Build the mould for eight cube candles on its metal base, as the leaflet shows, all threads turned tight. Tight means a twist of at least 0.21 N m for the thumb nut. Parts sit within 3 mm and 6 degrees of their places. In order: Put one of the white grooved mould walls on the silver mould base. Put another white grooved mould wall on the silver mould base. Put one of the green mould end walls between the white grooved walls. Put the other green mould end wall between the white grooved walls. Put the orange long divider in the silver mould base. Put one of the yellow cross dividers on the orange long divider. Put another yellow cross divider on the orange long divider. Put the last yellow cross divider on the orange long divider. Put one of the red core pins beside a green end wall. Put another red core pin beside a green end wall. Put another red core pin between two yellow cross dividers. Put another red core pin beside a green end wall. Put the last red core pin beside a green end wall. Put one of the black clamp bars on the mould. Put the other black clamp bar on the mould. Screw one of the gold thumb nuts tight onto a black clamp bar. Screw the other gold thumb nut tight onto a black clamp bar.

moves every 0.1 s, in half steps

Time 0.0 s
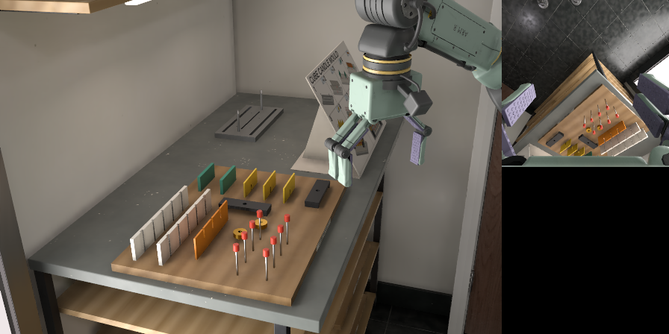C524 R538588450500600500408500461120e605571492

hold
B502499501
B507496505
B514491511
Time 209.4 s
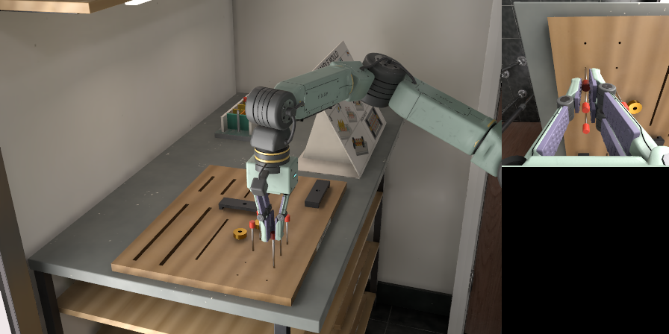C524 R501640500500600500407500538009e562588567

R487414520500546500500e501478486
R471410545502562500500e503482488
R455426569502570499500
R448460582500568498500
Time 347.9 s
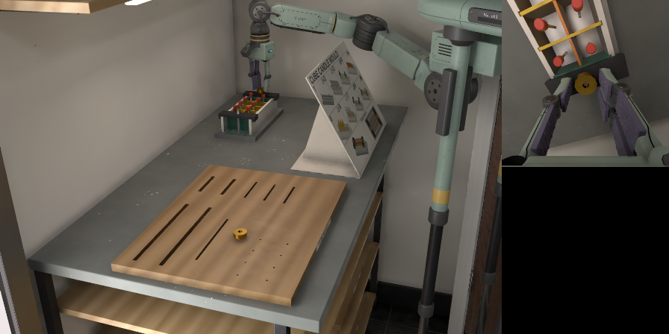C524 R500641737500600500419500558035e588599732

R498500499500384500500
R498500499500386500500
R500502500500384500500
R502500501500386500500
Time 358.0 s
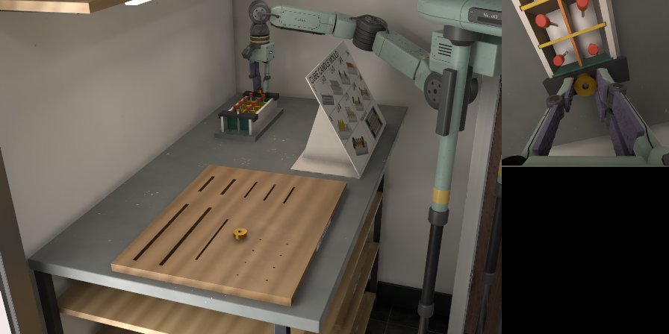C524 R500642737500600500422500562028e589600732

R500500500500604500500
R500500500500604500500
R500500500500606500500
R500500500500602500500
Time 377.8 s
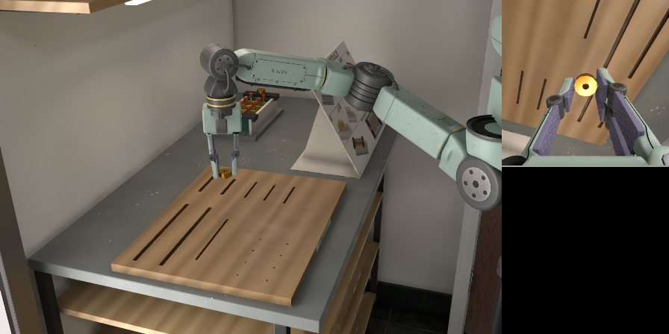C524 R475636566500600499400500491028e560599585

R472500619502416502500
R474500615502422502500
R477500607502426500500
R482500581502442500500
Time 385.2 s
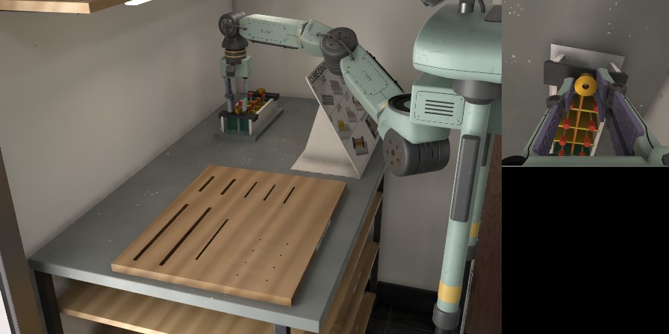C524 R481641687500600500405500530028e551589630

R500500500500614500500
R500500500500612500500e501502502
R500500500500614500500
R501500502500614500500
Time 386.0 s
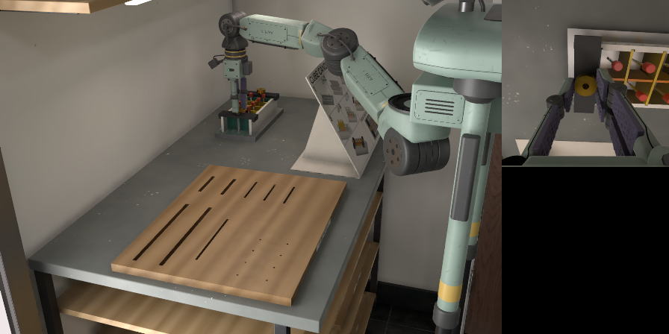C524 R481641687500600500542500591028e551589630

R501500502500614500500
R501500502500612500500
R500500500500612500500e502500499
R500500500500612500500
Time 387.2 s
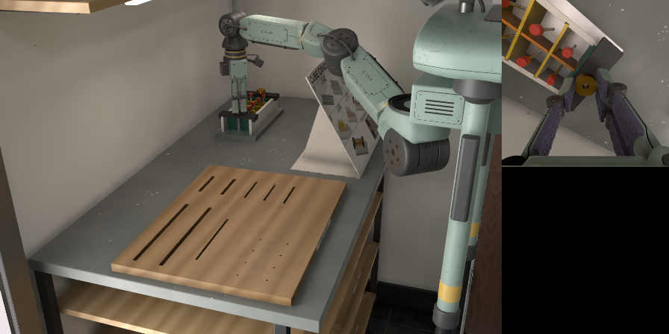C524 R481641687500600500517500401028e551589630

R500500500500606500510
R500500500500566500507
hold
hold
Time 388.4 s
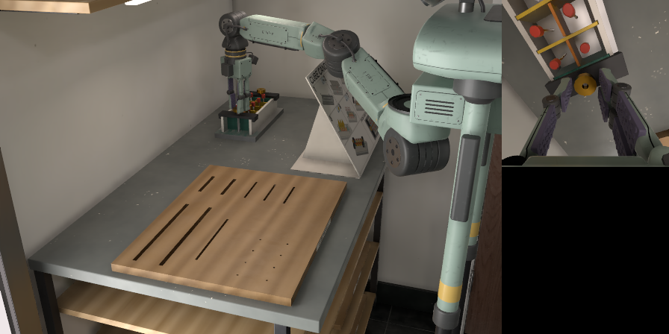C524 R481641687500600500578500437035e552591631

R500500500500382500500
R500500500500386500500
R500500500500394500500
R500500500500434500500
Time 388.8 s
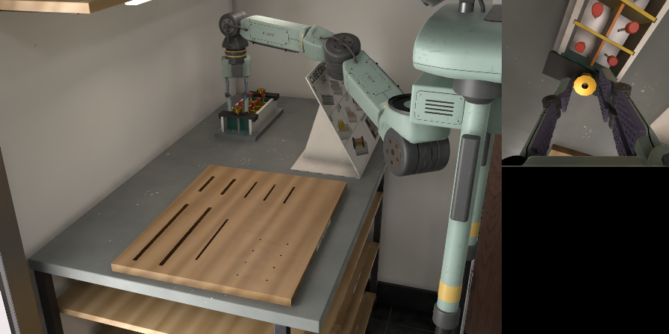C524 R481641687500600500600500508035e552593632

R500500500500474500500
hold
hold
hold
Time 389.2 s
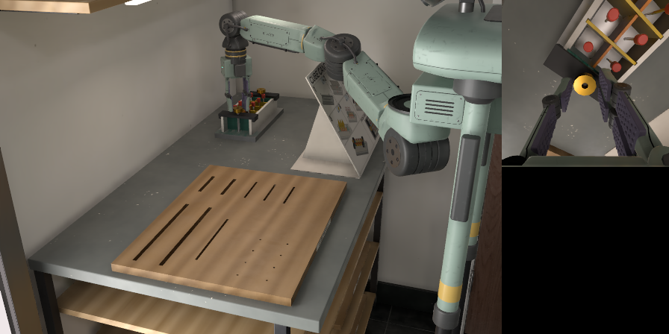C524 R481641687500600500596500528035e552593632

Re495486493
Re493474488
Re492472486
Re490474485
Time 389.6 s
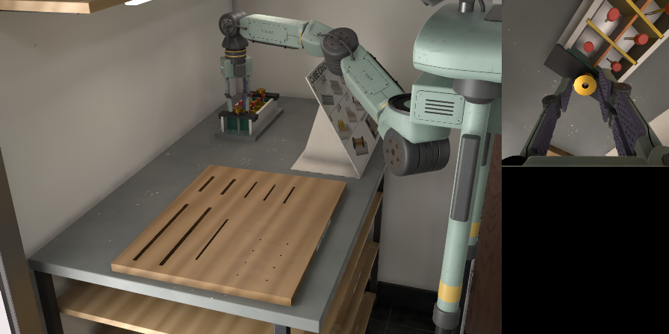C524 R481641687500600500596500528035e551589630

Re487476483
Re487476483
Re487478483
Re485480482
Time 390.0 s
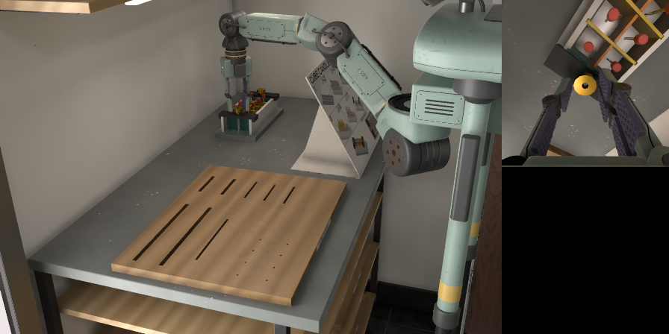C524 R481641687500600500596500528035e548584627

Re483482483
hold
hold
hold
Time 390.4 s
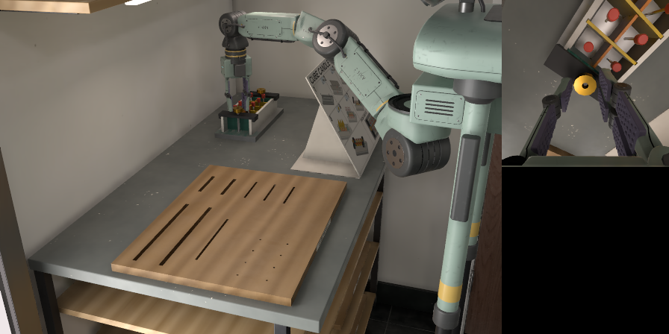C524 R481641687500600500596500528035e546581624

R500502500500452500500e514514514
R499502498500402500500e527534530
R501500502500386500500e526544533
R501498502500386500500
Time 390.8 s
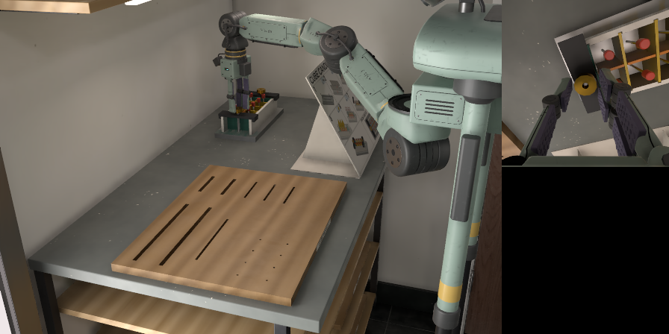C524 R481641687500600500557500582035e550587629

R500500500500386500500
R499500498500384500500
R500502500500382500500
R500502500500392500465
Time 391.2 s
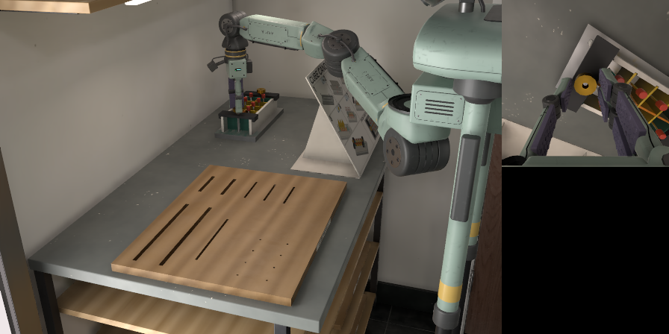C524 R481641687500600500474500597035e551590631

R500500500500432500500
R500500500500476500500
R500500500
hold
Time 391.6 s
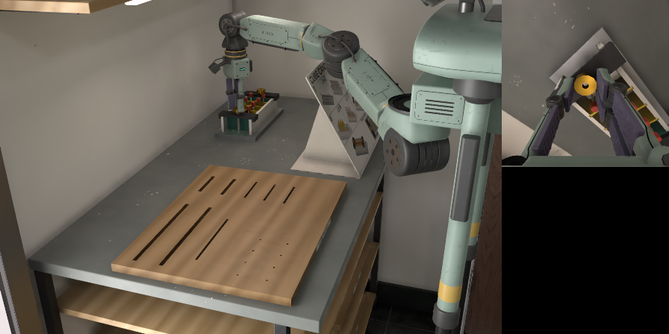C524 R481641687500600500455500589028e551591631

hold
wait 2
R500500500500548500500
R500500500500598500500
R500500500500614500500
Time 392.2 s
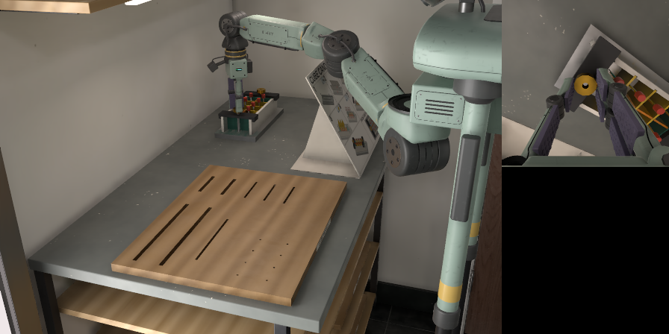C524 R481641687500600500490500599028e551590631

R500500500500614500500
R500500500500614500500
R500500500500614500500
R500500500500614500500
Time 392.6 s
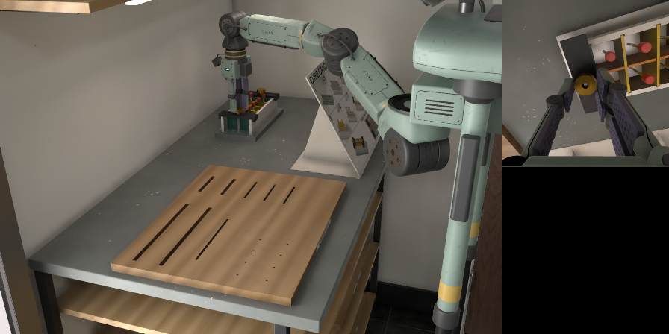C524 R481641687500600500568500573028e551589630

R500500500500618500500
R500500500500616500500e501506504
R500500500500616500500
R500500500500616500500
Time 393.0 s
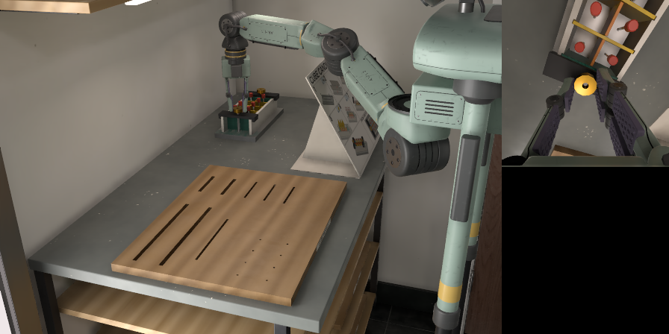C524 R481641687500600500600500495028e551589630

R500500500500618500500e501504502
R500500500500616500500
R500500500500614500500
R500500500500616500500e501502502
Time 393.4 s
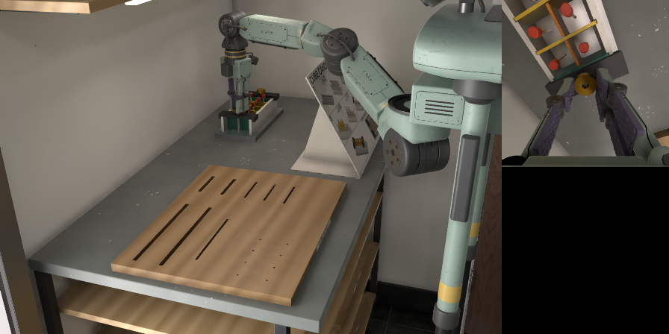C524 R481641687500600500560500420028e551589630

R500500500500616500500
R500500500500616500500
R500500500500606500510
R500500500500566500507
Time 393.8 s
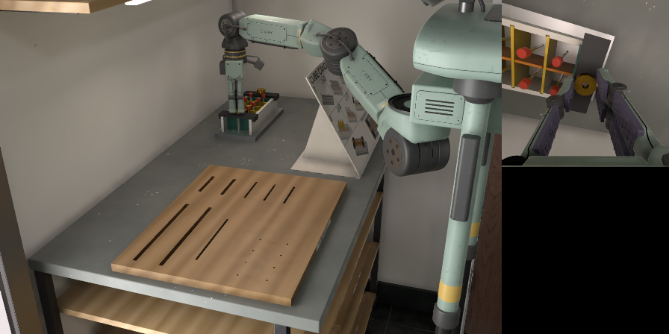C524 R481641687500600500480500402030e550588630

R500500500500526500500
hold
R500500500500492500500
R500498500500456500500
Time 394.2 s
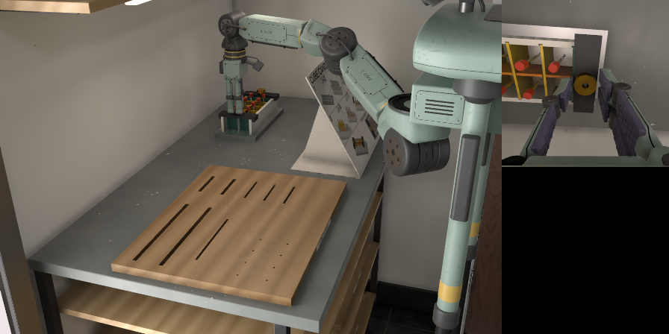C524 R481641687500600500471500404035e550588630

R502498499500418500500
R500498500500398500500
R500500500500396500500
R500500500500396500500
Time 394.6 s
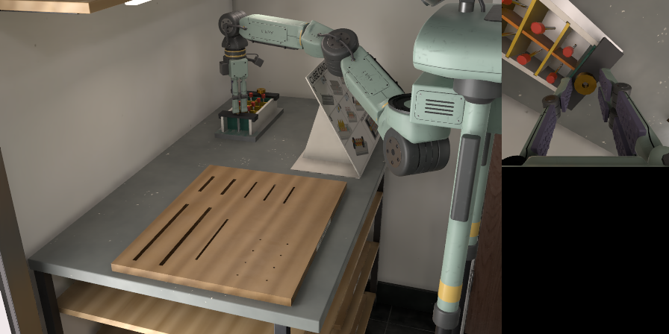C524 R481641687500600500539500408035e551590631

R500500500500398500500
R500500500500396500500
R500500500500396500500
R501500502500396500500
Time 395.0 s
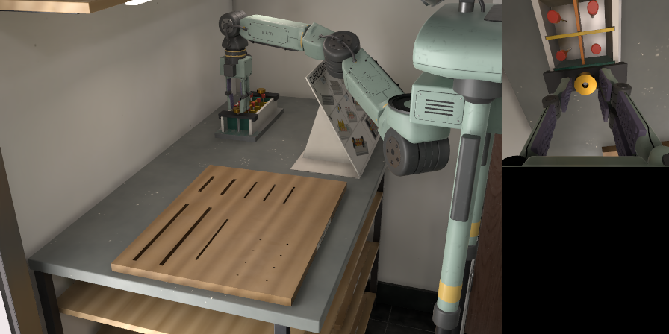C524 R481641687500600500592500461035e552591632

R500502500500402500500
R500502500500440500500
R500500500500478500500
hold
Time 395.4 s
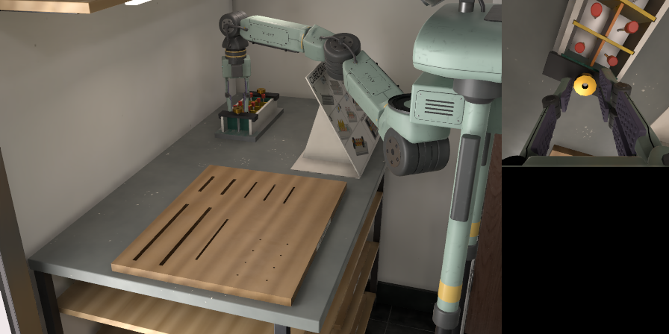C524 R481641687500600500600500507035e552592632

hold
hold
Re495486493
Re493476488
Re490472485
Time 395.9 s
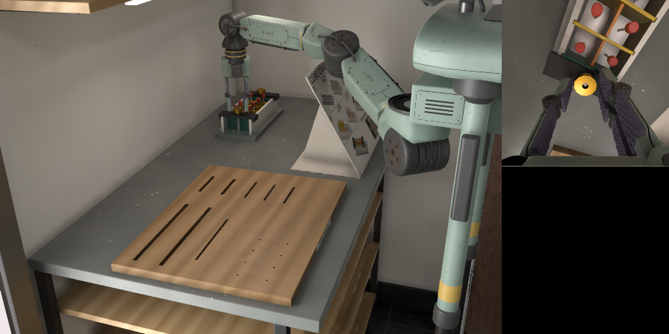C524 R481641687500600500600500507035e551590631

Re490474485
Re487476483
Re487478483
Re485478484
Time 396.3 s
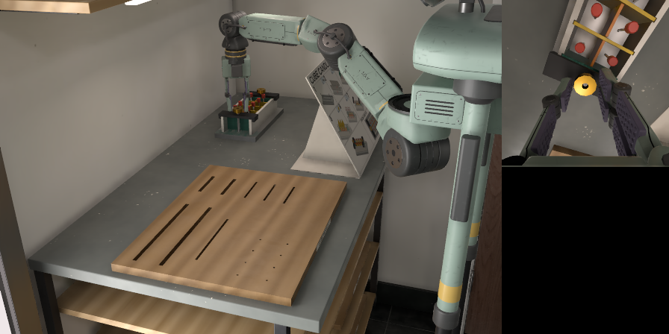C524 R481641687500600500600500507035e549585627

Re485480482
Re485482482
hold
hold
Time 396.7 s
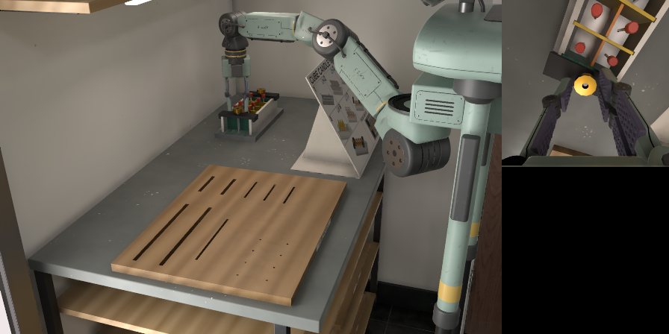C524 R481641687500600500600500507035e546581624

hold
R500502500500452500500e512514515
R499502498500402500500e527534530
R500500500500386500500e530548538
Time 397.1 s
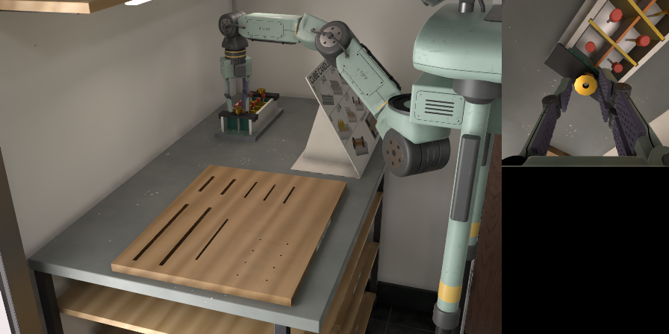C524 R481641687500600500595500531035e549584627

R501498502500384500500e520542529
R501498502500384500500
R500500500500384500500
R500502500500382500500
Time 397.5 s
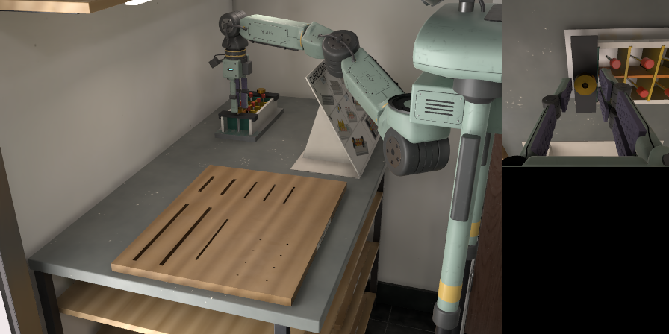C524 R481641687500600500538500592035e551591631

R500502500500390500465
R499500498500430500500
R499500498
R501500502500496500500
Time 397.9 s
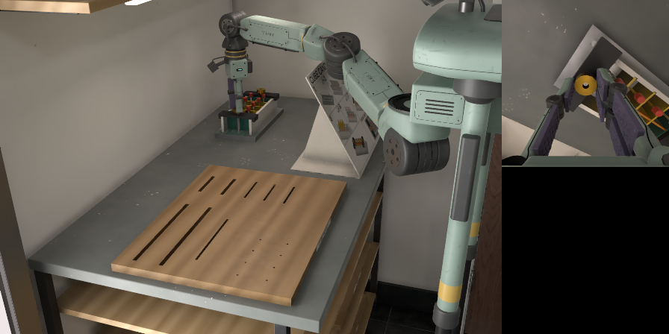C524 R481641687500600500476500597029e552592632

hold
hold
R500500500500508500500
R500500500500546500500
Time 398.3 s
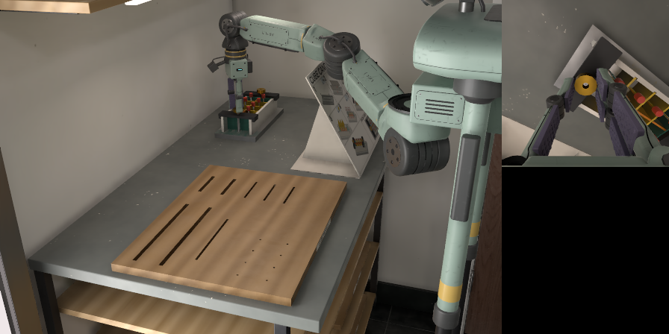C524 R481641687500600500476500597028e552592632

R500500500500588500500
R501500502500606500500
R501500502500608500500
R501500502500608500500
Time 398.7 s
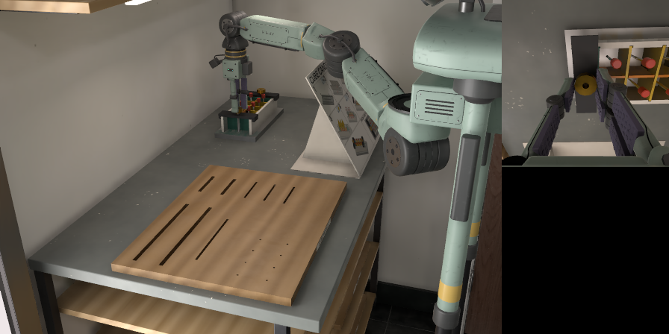C524 R481641687500600500539500592028e552591631

R501500502500608500500
R501500502500608500500
R501500502500608500500
R501500502500608500500
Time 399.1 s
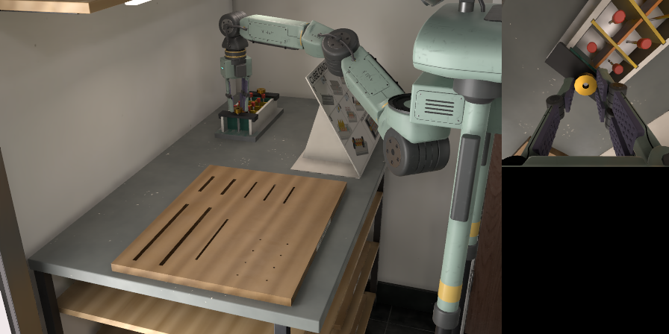C524 R481641687500600500597500525028e551589631

R501500502500610500500
R500500500500612500500e498500501
R502500499500610500500e502506506
R502500499500610500500
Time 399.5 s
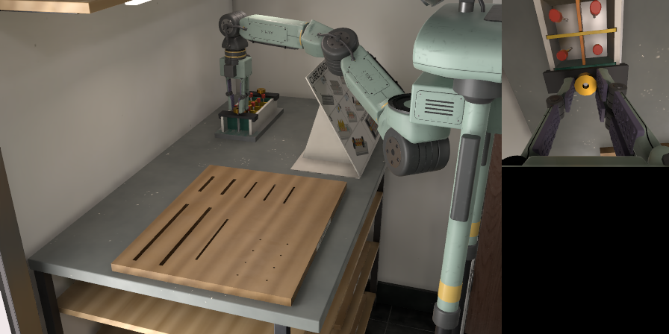C524 R481641687500600500584500446028e551589631

R502500499500608500500
R502500499500610500500
R500500500500610500500e499504503
R500500500500608500500
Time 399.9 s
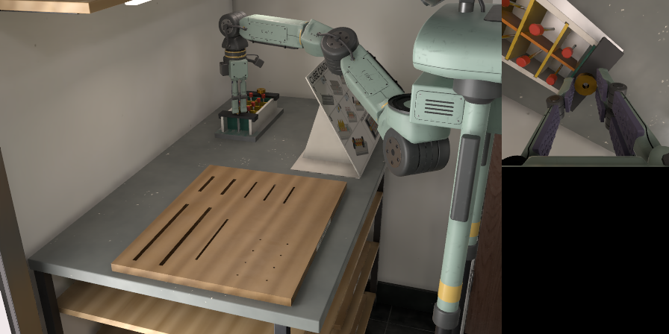C524 R481641687500600500527500404028e551589630

R500500500500600500510
R500500500500566500507
hold
hold
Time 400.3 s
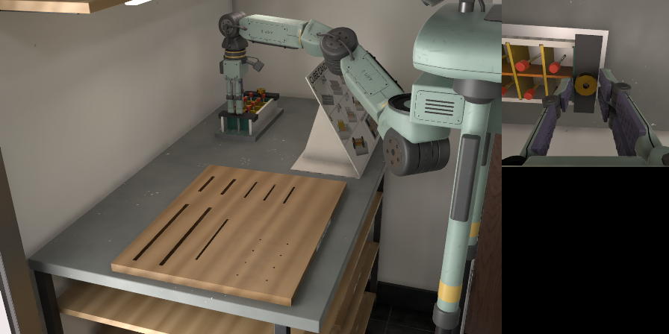C524 R481642688500600500469500405035e551588630

R500498500500492500500
R500498500500456500500
R500498500500418500500
R500500500500398500500
